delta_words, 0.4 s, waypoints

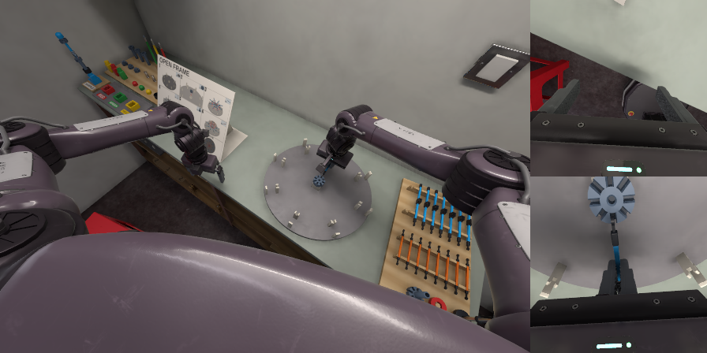R 255 652 437, 15 97 21, -81 0 59, 5. L -220 655 386, 0 100 0, 96 0 -26, 110. Base. Camera 1483, 0 86 50, 100 0 0

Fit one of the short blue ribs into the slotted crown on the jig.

R down 15 close 5 L right 0 tipaway 0
